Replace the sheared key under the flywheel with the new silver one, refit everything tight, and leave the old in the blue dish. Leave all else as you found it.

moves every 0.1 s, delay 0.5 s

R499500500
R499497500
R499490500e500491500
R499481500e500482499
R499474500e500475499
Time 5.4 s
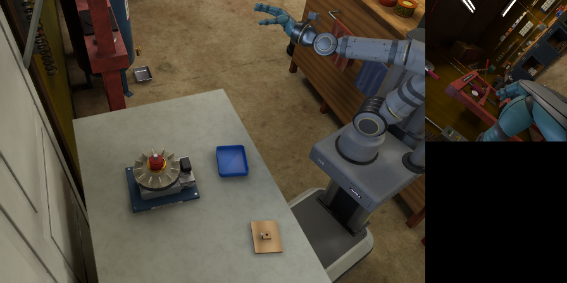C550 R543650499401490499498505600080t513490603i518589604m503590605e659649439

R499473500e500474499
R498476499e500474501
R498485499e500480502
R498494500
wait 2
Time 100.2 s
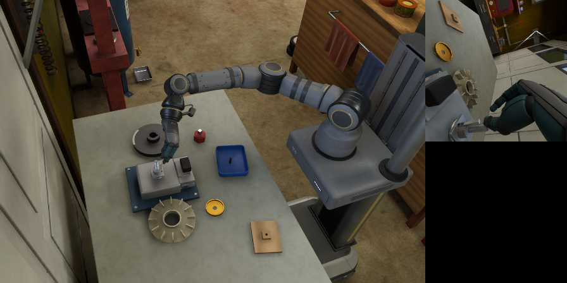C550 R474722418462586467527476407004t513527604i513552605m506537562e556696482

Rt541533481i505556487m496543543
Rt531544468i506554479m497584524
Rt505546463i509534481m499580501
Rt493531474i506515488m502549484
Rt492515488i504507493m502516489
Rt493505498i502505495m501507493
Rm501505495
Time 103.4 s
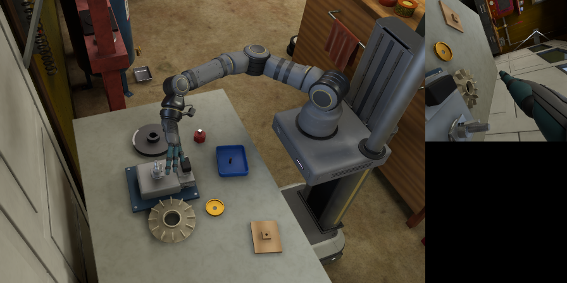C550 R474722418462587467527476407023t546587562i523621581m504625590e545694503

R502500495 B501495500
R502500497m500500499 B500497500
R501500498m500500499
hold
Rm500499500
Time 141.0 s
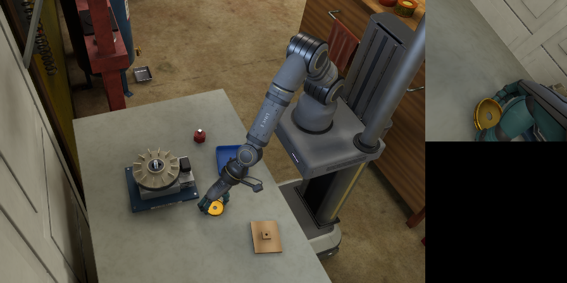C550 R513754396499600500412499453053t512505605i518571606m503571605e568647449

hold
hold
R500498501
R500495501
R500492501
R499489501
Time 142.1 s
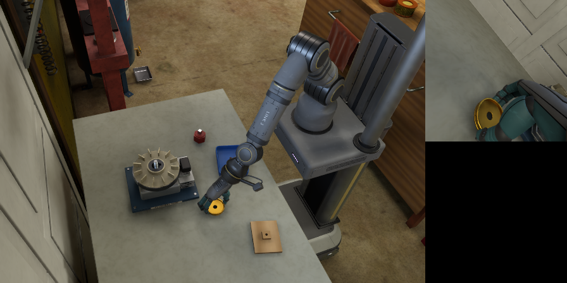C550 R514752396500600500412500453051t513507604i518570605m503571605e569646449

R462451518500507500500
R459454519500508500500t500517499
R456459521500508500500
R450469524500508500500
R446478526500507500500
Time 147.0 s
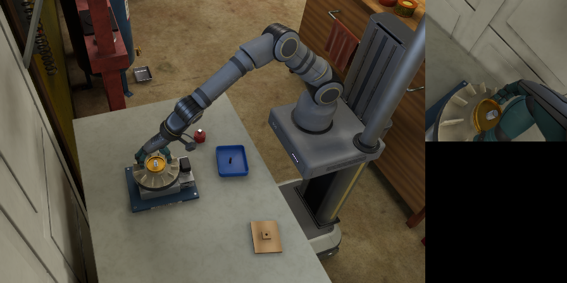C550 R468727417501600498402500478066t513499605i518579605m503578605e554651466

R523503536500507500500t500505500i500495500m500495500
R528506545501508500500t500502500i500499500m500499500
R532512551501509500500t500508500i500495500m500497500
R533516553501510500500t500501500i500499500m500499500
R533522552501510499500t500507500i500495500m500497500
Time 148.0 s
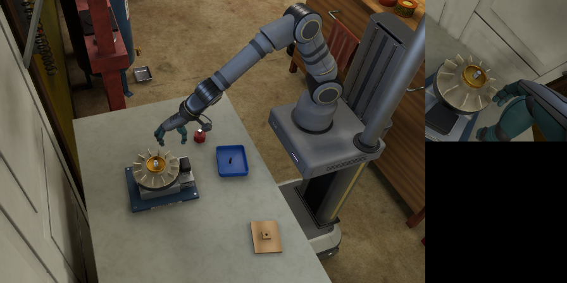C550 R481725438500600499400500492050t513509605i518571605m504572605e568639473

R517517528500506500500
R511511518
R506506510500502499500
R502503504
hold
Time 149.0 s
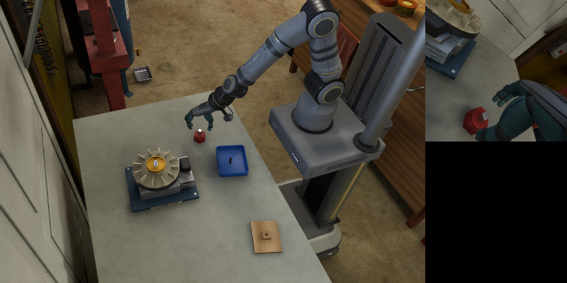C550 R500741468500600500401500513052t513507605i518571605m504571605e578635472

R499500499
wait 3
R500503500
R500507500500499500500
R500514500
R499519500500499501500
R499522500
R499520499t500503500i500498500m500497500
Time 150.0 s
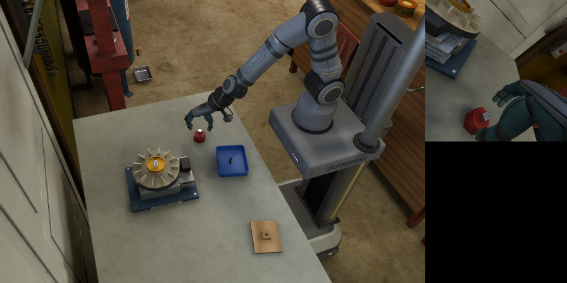C550 R500741468500600500401500513052t513507605i518571605m504571605e577635472

R500515499t500508500i500492500m500492500
R500509500t500512500i500488500m500488500
Rt500511500i500489500m500490500
Rt500506499i500496499m500498499
Rt501516497i499492498m500497499
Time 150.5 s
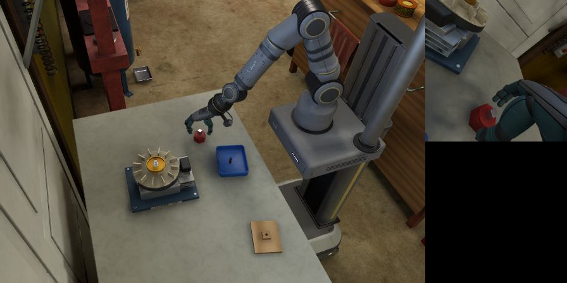C550 R500748468500600500401500512052t513507605i518571605m504571605e572637474

Rt502526493i499486496m500494498
Rt502526492i499484496m500492498
Rt502527491i500482495m500489497
Rt502526492i500481495
hold
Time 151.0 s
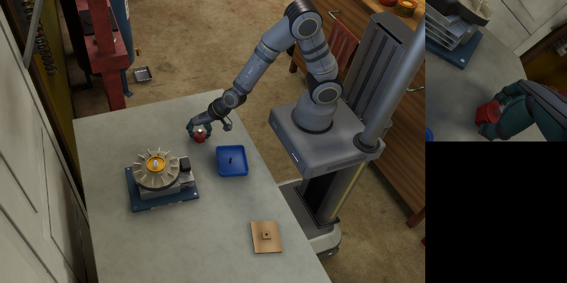C550 R500752467499600500401499512035t513514605i518562606m504562605e568639476

hold
R499498500
R499495500
R499492500
R499490499500499500500
R497488496500497500500
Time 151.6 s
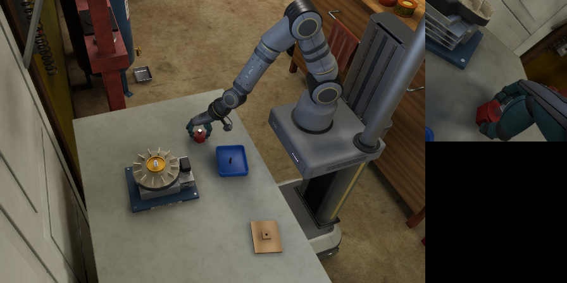C550 R500752467499600500401499512033t513516604i518562605m503562605e568639476

R494485491500495500500
R490482486500493500500
R488480481500491499500
R486479478500489499500e510500471
R483476475500487500500e511502463
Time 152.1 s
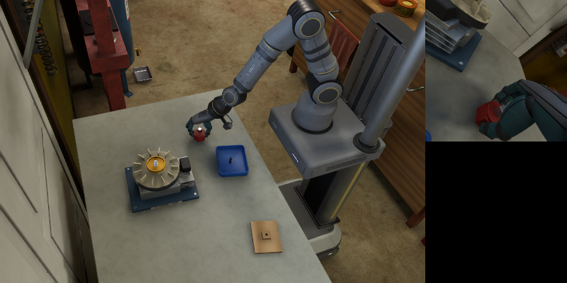C550 R500749467499600500401499511033t513516604i518562605m503562605e570638475

R481472473500486501500e511504464
R480470471500485501500
R477466466500483501500
R475464461500481500500
R472464456500479500500
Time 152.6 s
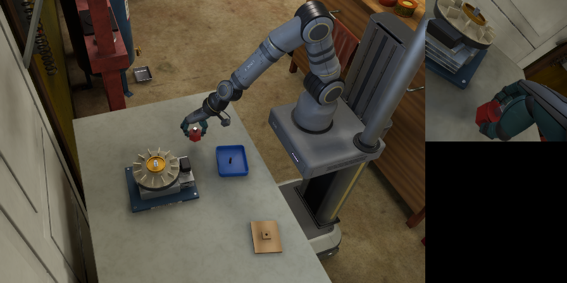C550 R495741460500600500400500498033t513516604i518562605m503562605e574637469

R470467454500479500500
R468474451500478500500
R467481451500479500500
R469489454500480500500
R474495460499483501500
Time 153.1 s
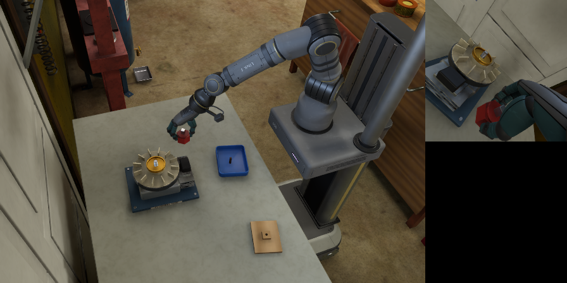C550 R486727445500600500404500472033t513516604i518562605m503562605e577639457

R482500472499487501500
R488502483499492501500
R494501493499496500500
R497500497
hold
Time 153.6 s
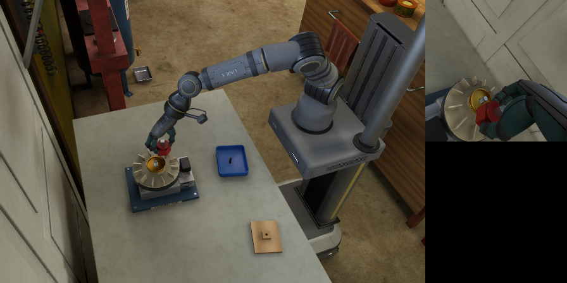C550 R472718423501600501418501443033t513516604i518562605m503562605e567647449

hold
hold
hold
hold
R500498502
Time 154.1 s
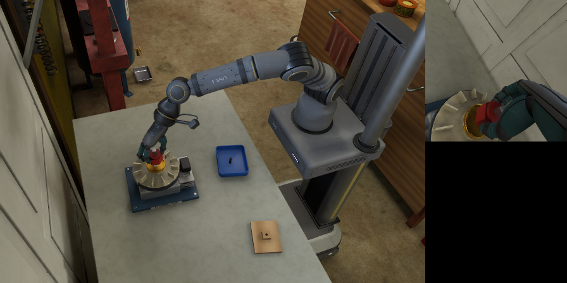C550 R468719417500600500424500435033t513516604i518562605m503562605e561653447

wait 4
R500500500
hold
R501502500
R501503501501500500500
R501505501
R500505501
R500506500
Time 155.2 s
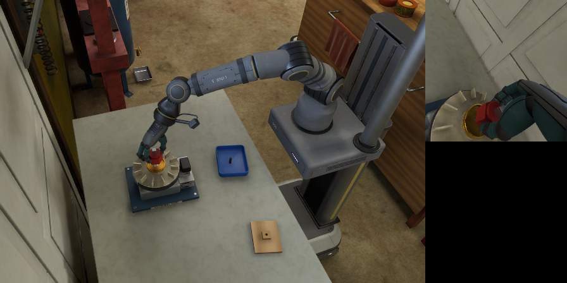C550 R468718417500600500424500435033t513516604i518562605m503562605e561653447

R500506501
R500505501
hold
R500501501
hold
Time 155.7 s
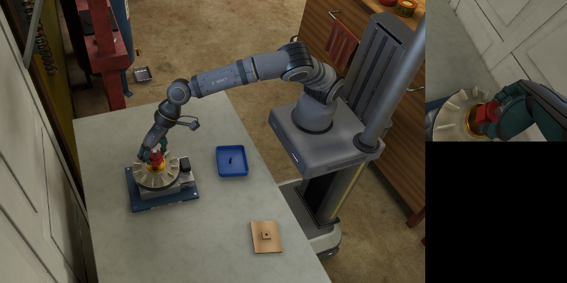C550 R468720417500600501424500435033t513516604i518562605m503562605e561653447

hold
hold
hold
R500500501
hold
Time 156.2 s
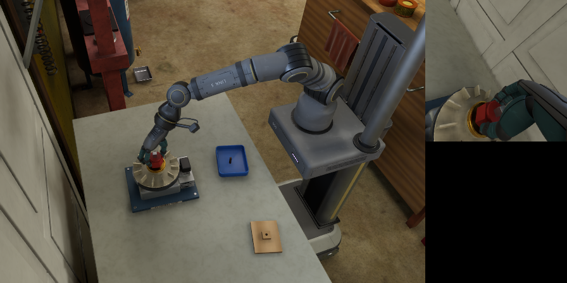C550 R468722417500600501424500435033t513516604i518562605m503562605e560654447

R500501501
R500501501
hold
R500500501500503499500
R500500501500508499500
R500501501500517500500
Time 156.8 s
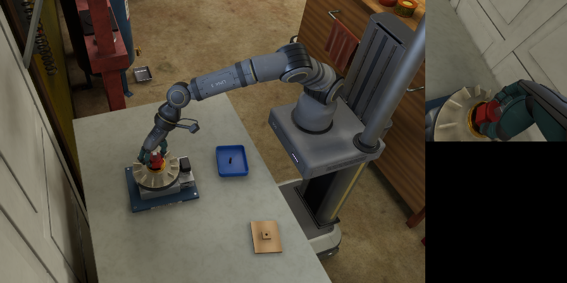C550 R468723417500600501424500435033t513516604i518562605m503562605e560654447

R500501501500524500500
R500501501501529500500
R500501501500530499500t502521495i499487497m500492498
R500501501500525500500t501507499i500495499m500497499
R500501501500517500500t500499500i500501500m500501500
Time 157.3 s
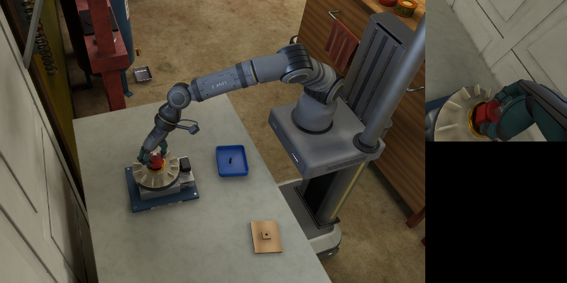C550 R468723417501600500420501440033t512516604i518562605m503562605e560654446

R500501501501509500500t500499500i500501500m500501500
Rt500498500i500502500m500502500
R500500501500501500500t500498500i500502500m500502500
Rt500494500i500505500m500505500
Rt500490500i500510500m500510500
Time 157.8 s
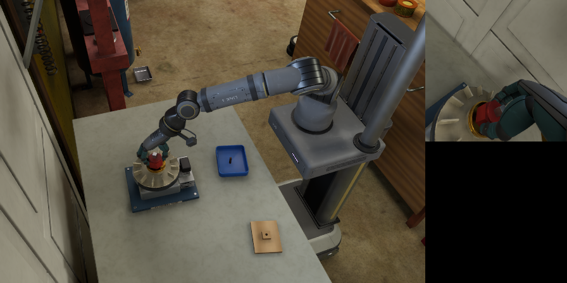C550 R468723417501600500403501476034t513516605i518563605m503563605e567656437

Rt500487500i500513500m500513500
Ri500509500m500509500
hold
hold
R501499501500496500500
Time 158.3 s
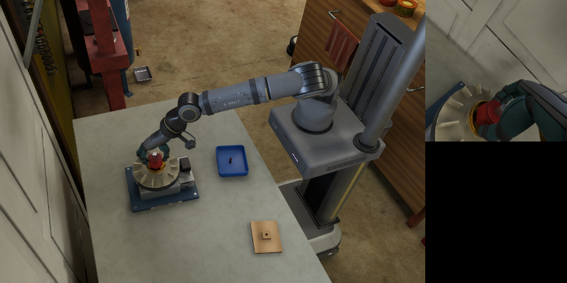C550 R468723417501600500402501481044t512511605i518567605m503568605e568658434

R502499502500492500500
R504498503500486500500
R505498504500482500500
R506498505499480501500
R506498505499482501500
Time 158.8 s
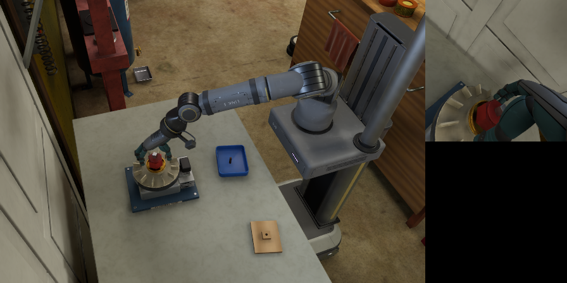C550 R468723417501600500402501481066t512500605i518578605m503578605e568658434

R506498504499488500500t500501500
R504499504
R500500507
R497500512
R497499517500500500500i499497501
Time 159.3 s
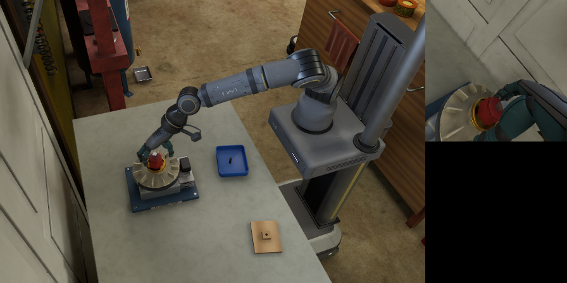C550 R470723418500600500409500458066t512499605i518578605m503578605e567653441

R501499519i499496501
R506499519
R512500517i500494501
R516500512
R519500507i501494500
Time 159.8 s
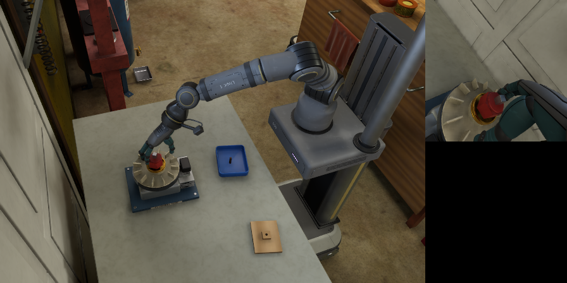C550 R470723421500600500413500451067t512500605i518581605m503579605e566651445

R521500500i501495500
R520500495
R517500489i502499500
R514500486i502501500
R511500484i502502500
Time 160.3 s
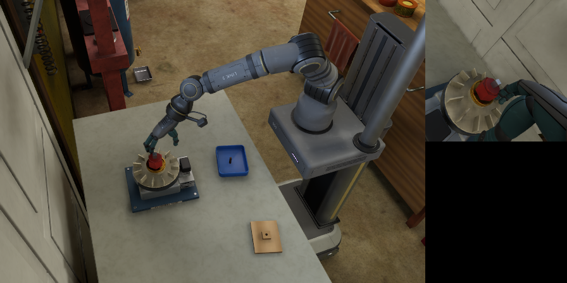C550 R474723429500600500412500452066t512500605i517579605m503579605e568647448

R509501481i501503500
R505501479i500503500m502503500
R501502477
R493502478i499502500m503509500
R487502481m502511500
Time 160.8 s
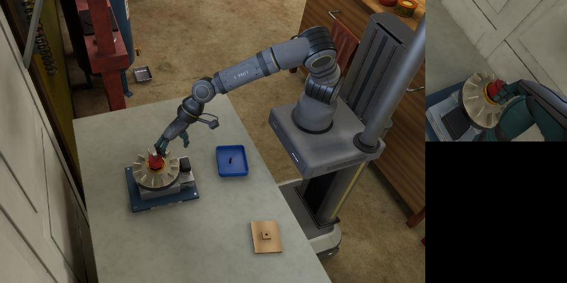C550 R482722426499600500412499452063t512500605i518575605m502577605e573643450

R482502487m501511500e487512491
R480501492
R480500498m499504500
R480500504
R483499510m498499500
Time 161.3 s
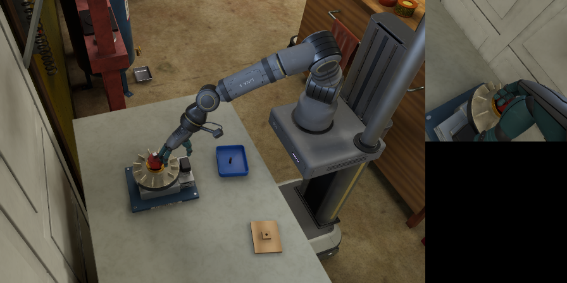C550 R483722417499600500413499451064t512500605i518578605m505575605e576644446

R486499513m498496500
R490499515m499495500
R491500515
Rm500495500
Rm500497500
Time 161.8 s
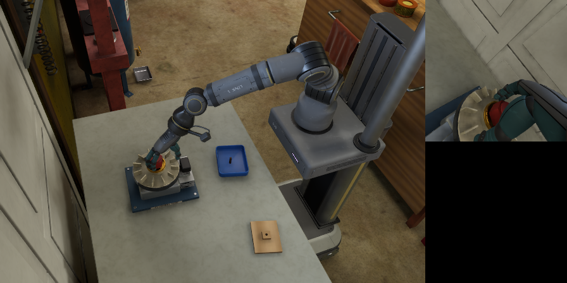C550 R475723415500600500413500451068t512500605i518579605m505584605e569650443

R500499502i500497500m500499500
hold
Ri499497500m500501500
R500499502i499496501
R499499508
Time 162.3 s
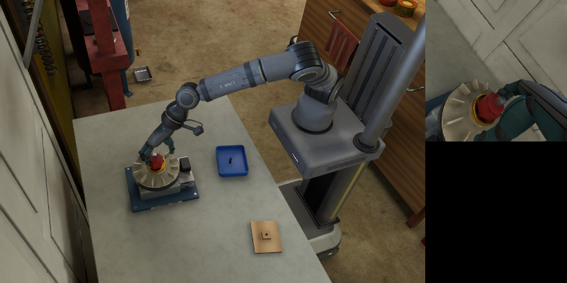C550 R470723420500600500413500451066t512500605i518581605m504578605e566651445

R499499515i499495501
R502500519
R507500520i499494500
R514500516i499493500
R518500512
R521500505i501495501
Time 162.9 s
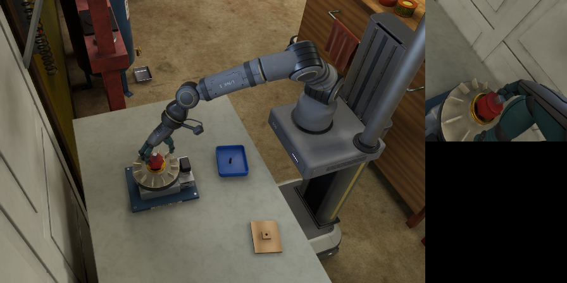C550 R470723421500600500413500451067t512500605i518581605m504579605e566651445

R521500499
R519500493i502499501
R517500488
R514499485i502502500
R511500483i501503500
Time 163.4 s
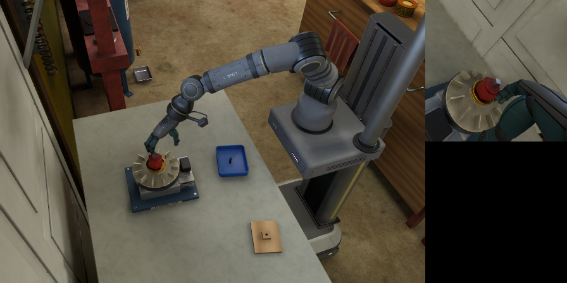C550 R474723429500600500412500452064t512500605i516576605m504579605e568647449

R507500480i500504499
R502501478
R495501478m502507500
R489501480m501509500
R483501485m500510500
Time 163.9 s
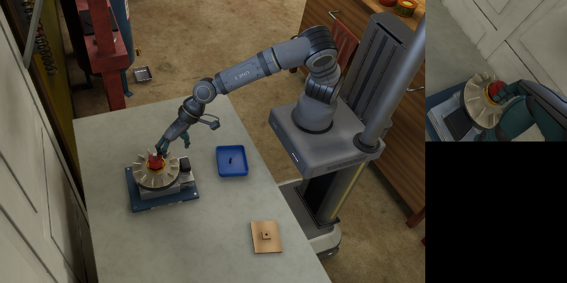C550 R482723425500600500412499452063t512500605i518575606m502577605e574643450

R479501490m500508499
R478500497m499505499
R479500503
R482500510m498501500
R485499514m498499500
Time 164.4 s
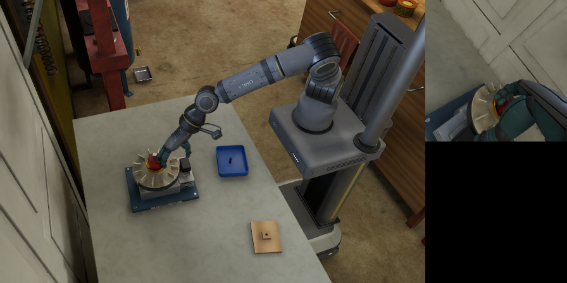C550 R482723416500600500413500451065t512500605i518578605m505577606e575645446

R488500515m499497500e490501508
R491499516m500496500
R493500518m500496501
R497499519
R501500520i499497501
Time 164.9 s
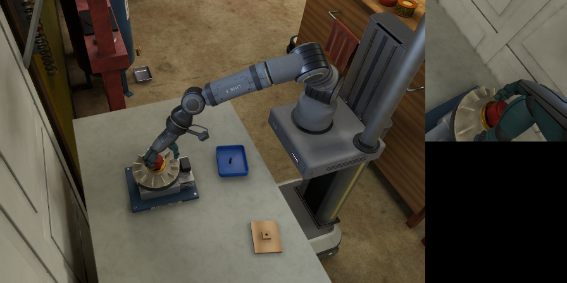C550 R474723416500600500413500451068t512500605i518578605m504583605e569650443

R507499520i499496501
R513499517i499495501
R518499512i500493501
R521500505
R521500499i501494501
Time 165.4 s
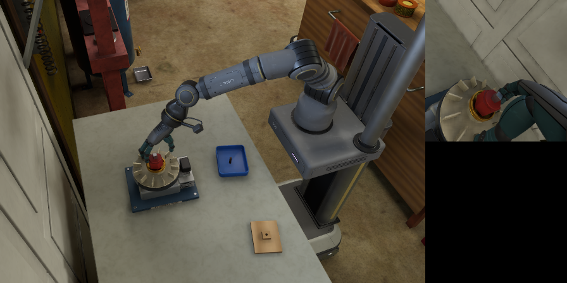C550 R470723423500600500413500451067t512500605i518582605m503579606e565650446

R520500493i502497501
R517500488
R514500485i502501500
R510500484i500503500
R507500481i500503499
